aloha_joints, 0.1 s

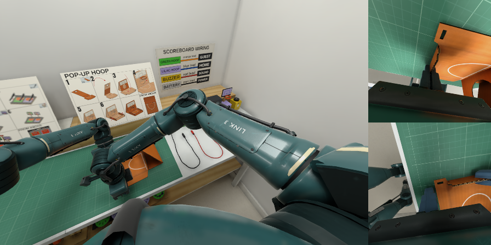R joints 86 -13 -119 76 -85 62 -11, 365 126 12, -2 1 -100, 99 17 -1, 0. L joints 78 16 -112 46 -58 93 34, 471 161 21, -57 -10 -82, 17 -99 1, 2. Torso joints 432. Base. Camera 105 -30 546, 71 -26 -66, -34 -94 0
[1.365, 0.287, -1.952, 0.799, -1.021, 1.617, 0.595, 0.02, 1.509, -0.227, -2.068, 1.329, -1.490, 1.075, -0.191, 0.00, 0.432, 0.000, 0.000, 0.000]

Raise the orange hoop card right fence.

[1.343, 0.270, -1.956, 0.758, -1.025, 1.612, 0.576, 0.01, 1.494, -0.232, -2.061, 1.278, -1.483, 1.084, -0.242, 0.00, 0.431, 0.000, 0.000, 0.000]
